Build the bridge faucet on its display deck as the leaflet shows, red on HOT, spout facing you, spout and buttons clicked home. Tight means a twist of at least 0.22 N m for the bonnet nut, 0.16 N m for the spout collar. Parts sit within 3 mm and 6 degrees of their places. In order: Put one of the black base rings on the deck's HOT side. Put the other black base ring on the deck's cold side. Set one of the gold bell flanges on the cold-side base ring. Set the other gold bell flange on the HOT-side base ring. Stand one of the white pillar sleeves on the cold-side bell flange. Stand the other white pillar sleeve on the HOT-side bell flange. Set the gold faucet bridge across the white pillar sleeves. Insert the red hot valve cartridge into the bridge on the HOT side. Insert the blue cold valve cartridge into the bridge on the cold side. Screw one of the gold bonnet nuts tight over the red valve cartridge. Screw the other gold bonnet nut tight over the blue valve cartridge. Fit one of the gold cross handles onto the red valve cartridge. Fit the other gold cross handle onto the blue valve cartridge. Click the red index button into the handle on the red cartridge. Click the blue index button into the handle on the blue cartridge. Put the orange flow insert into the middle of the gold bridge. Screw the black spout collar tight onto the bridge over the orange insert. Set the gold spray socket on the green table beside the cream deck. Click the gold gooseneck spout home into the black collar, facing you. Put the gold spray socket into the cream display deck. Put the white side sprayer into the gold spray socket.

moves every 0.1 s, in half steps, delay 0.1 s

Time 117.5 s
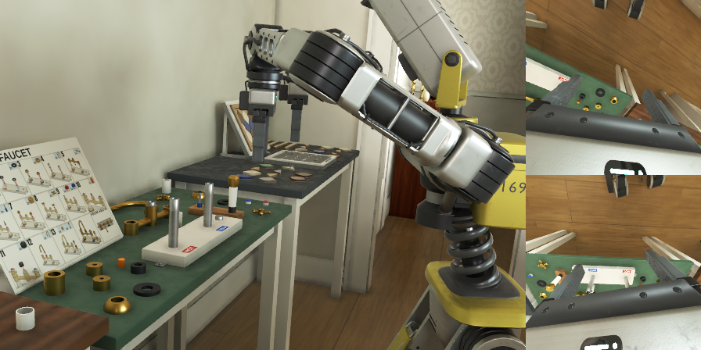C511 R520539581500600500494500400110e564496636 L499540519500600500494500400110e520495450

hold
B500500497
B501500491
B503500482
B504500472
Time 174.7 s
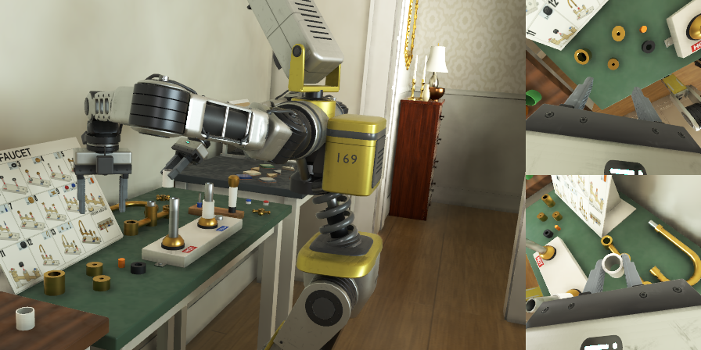C511 R433580642449567446427499568031e526527700 L419577530499600500592501539070e458515470

R531472369500444500500
R532470371500446500500
R533470373498446499500
R533470373498444499500
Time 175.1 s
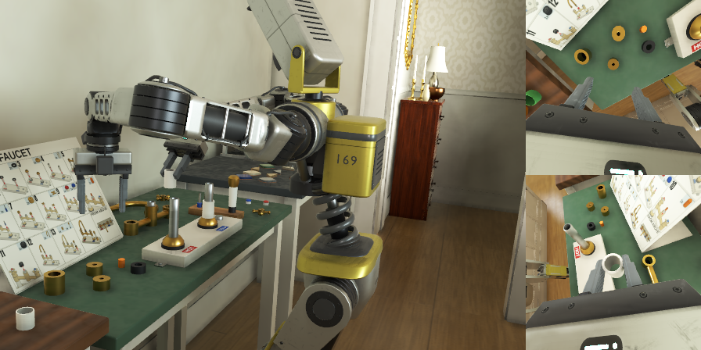C511 R440574614475567430406499533031e511527695 L419577530499600500592501539070e458516470

R532472374500444500500
R531472379500448500500e415492437
R531474389500452500500
R523480414500462500500
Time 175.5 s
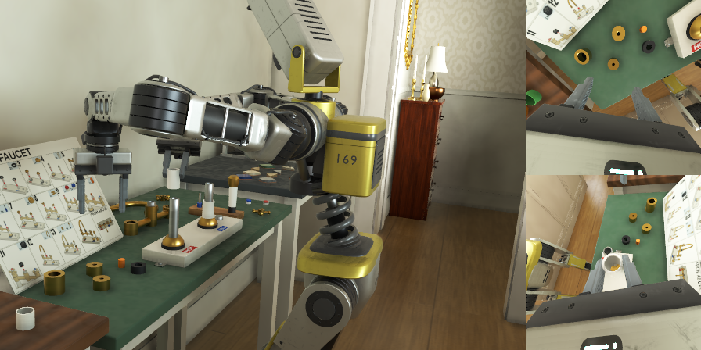C511 R447568588504568426400500494031e493526681 L419577530499600500592501539070e458516470

R515492446500476500500
R507498475499488502500
R502500491
hold
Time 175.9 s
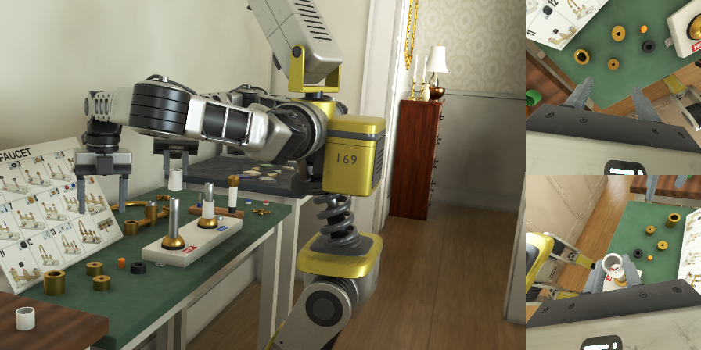C511 R449567580513567427402499482031e488526676 L419577530499600500592501539070e458516470

hold
hold
hold
R500514503
R499528502
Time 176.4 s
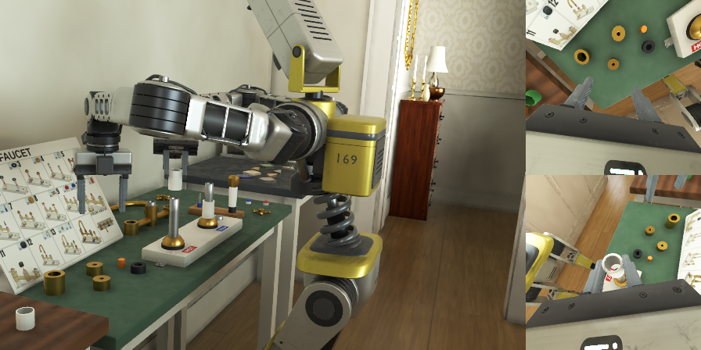C511 R449568580513568427402499482031e488527676 L419577530499600500592501539070e458516470

R500532500
R500528500
R502530501
R500538500
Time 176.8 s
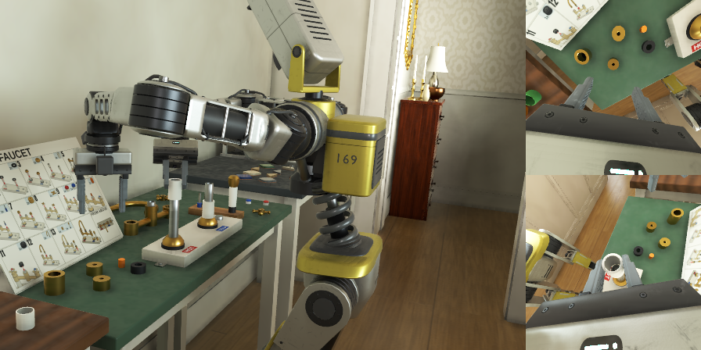C511 R449575580513567427402499482031e488531676 L419577530499600500592501539070e458516470

R500560500
R500580500
R500584500e496542489
R500574500e498534490
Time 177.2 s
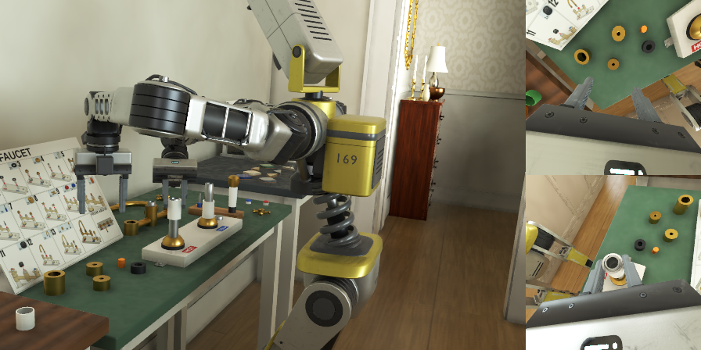C511 R449590580513567427402499482031e487539675 L419577530499600500592501539070e458516470

R500548500
R499528502
hold
hold
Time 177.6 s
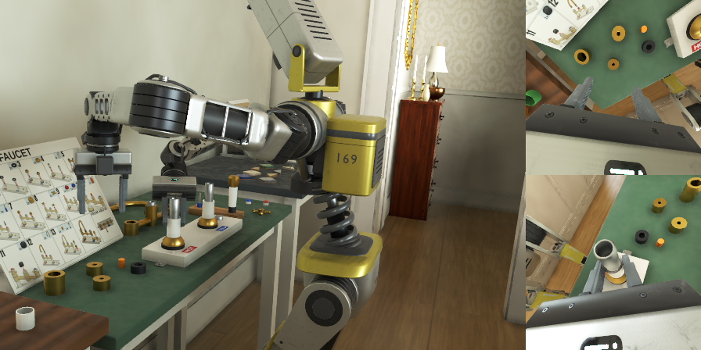C511 R449597580513567427402499482031e487543674 L419577530499600500592501539070e458516470

R500502500
hold
R500502500500500500527
hold
R500500500
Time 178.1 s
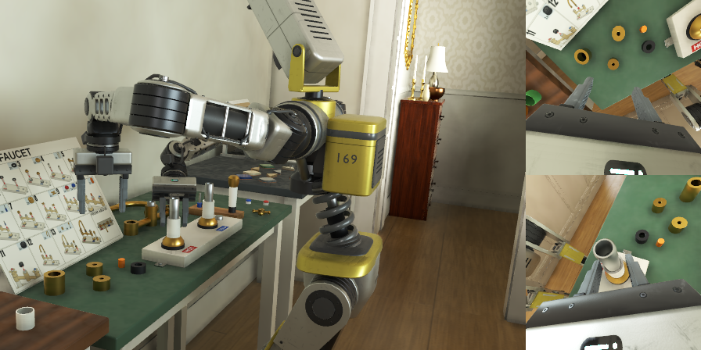C511 R449598580513567427402499482058e487543674 L419577530499600500592501539070e458516470

hold
R500496503
R498490512
R494480526503500500500
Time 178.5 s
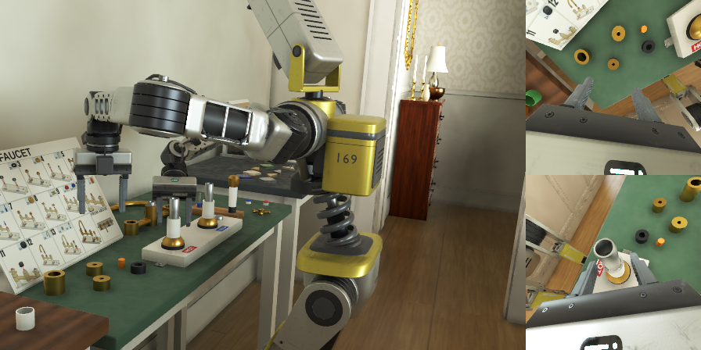C511 R449597581513567427402499482058e488542674 L419577530499600500592501539070e458516470

R482476557512498502500
R469478586521494506500
R459492605532490511500
R453506616541488513500
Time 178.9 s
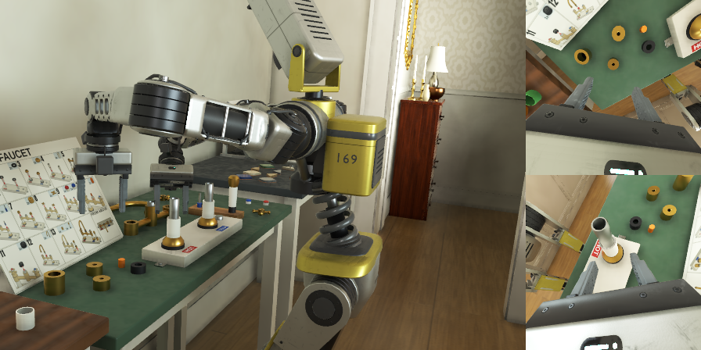C511 R443593598512578439403498478058e490535678 L419577530499600500592501539070e458516470

R448512622546488514500e495452496
R448512625548490513500e492456491
R448512622548488513500e490464487
R449512621546488514500e490472487
